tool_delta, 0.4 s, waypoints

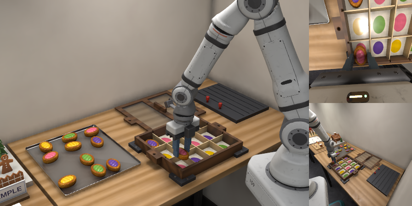R 102 789 1171, -1 100 1, 79 0 61, 39. Base. Camera 869, 1 46 89, 100 -1 0

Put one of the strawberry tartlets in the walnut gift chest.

R496503502500500500499 B500500501
